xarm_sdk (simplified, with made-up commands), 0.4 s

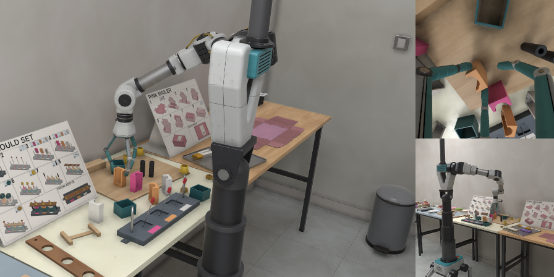R 530 -314 868, 0 0 -100, -95 -31 0, 57, tips 0 -35 199, 30 17 199, -30 17 199. Base. Camera -386 1265 1705, 32 -88 -35, -92 -38 9
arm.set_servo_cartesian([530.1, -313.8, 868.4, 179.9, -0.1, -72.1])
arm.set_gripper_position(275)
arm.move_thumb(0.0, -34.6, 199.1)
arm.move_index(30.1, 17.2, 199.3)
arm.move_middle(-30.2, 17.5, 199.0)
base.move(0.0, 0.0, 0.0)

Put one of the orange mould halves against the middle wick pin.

arm.set_servo_cartesian([530.1, -313.6, 867.2, 179.9, -0.1, -72.1])
arm.set_gripper_position(188)
arm.move_thumb(0.0, -25.8, 197.6)
arm.move_index(19.2, 11.1, 197.2)
arm.move_middle(-19.3, 10.2, 197.6)
base.move(0.1, -0.1, 0.0)
